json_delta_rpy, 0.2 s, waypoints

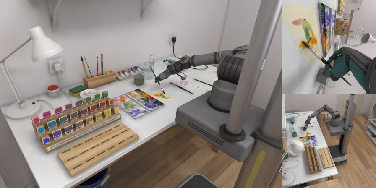R 549 -74 66, 71 0 -70, 1 100 0, 0, tips 15 29 91, 16 46 92, 5 37 54. Base. Camera -274 776 634, 66 -57 -49, -65 -76 2

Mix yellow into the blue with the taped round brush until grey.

{"arm": {"position": {"x": 18.9, "y": -0.3, "z": 2.7}, "rotation": {"roll": 0.0, "pitch": 0.1, "yaw": 0.0}, "thumb": {"thumb_x": 0.7, "thumb_y": 4.2, "thumb_z": -1.6}, "index": {"index_x": 0.5, "index_y": -4.4, "index_z": -2.5}, "middle": {"middle_x": 0.0, "middle_y": -0.4, "middle_z": -0.6}}}
